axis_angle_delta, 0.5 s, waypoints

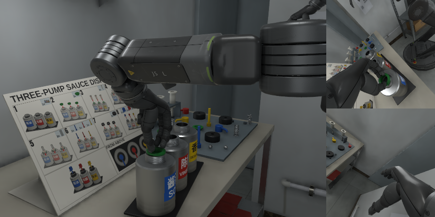R 629 -315 370, 0 0 -100, 83 56 0, 96, tips 15 -12 123, 21 106 124, 4 106 125, -13 107 122, -28 104 102. L 107 580 161, 0 0 -100, -58 82 0, 18, tips 15 -32 124, 24 -64 125, 6 -65 125, -10 -41 63, -21 -40 57. Base. Camera -483 796 421, 89 -36 -27, -37 -93 0

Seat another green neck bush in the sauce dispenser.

right position: -0.1 0.0 0.0; thumb: 0.0 0.0 0.0
left position: 0.1 -0.1 0.3; rotation: 0.87 0.42 0.26 0.1; gripper: 2.5; thumb: 0.0 0.6 0.1; index: 0.0 -0.4 0.0; middle: 0.0 -0.3 0.0; ring: 0.0 0.1 0.3; little: 0.0 0.0 0.2
base: 0.0 0.0 0.0
